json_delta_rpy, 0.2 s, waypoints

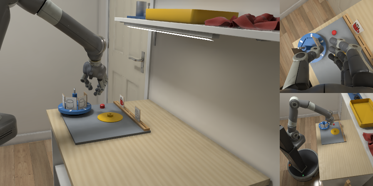R 550 -240 160, 44 23 -87, 17 -97 -16, 15, tips 0 -20 176, 30 18 178, 0 18 178, -30 18 178. Base. Camera -643 -797 541, 93 24 -29, 26 -96 5

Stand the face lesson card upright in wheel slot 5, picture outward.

{"arm": {"position": {"x": -6.3, "y": -30.7, "z": -2.1}, "rotation": {"roll": 7.6, "pitch": 5.2, "yaw": -17.7}, "thumb": {"thumb_x": 0.0, "thumb_y": 0.6, "thumb_z": -0.1}, "index": {"index_x": 0.0, "index_y": -0.7, "index_z": -0.1}, "middle": {"middle_x": 0.0, "middle_y": 0.1, "middle_z": 0.0}, "ring": {"ring_x": 0.0, "ring_y": 0.1, "ring_z": -0.1}}}
